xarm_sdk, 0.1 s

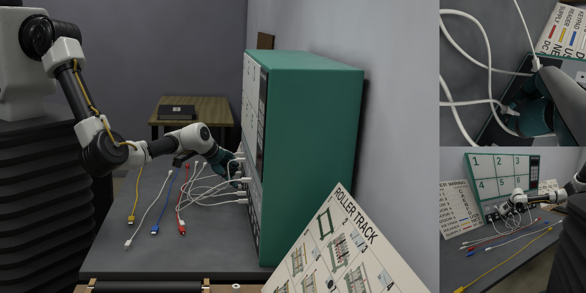R 420 -480 872, 23 -65 -73, 82 53 -21, 1, tips 15 36 125, 16 58 126, 7 45 64, -10 43 57, -22 42 51. Base. Camera -660 -1232 1386, 77 58 -28, 61 -79 2
arm.set_servo_cartesian([420.3, -480.0, 871.9, -163.7, 40.6, 133.4])
arm.set_gripper_position(6)
arm.move_thumb(14.8, 35.7, 124.9)
arm.move_index(15.8, 58.1, 126.1)
arm.move_middle(6.6, 44.7, 63.7)
arm.move_ring(-10.1, 42.8, 56.6)
arm.move_little(-21.8, 41.7, 51.3)
base.move(0.0, 0.0, 0.0)

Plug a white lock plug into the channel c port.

arm.set_servo_cartesian([423.1, -485.8, 871.8, -162.5, 40.5, 134.8])
arm.set_gripper_position(0)
arm.move_thumb(19.2, 72.3, 106.9)
arm.move_index(22.7, 23.3, 107.2)
arm.move_middle(5.6, 44.7, 64.4)
arm.move_ring(-10.2, 43.0, 56.4)
arm.move_little(-21.4, 41.7, 51.2)
base.move(0.0, -0.1, 0.0)
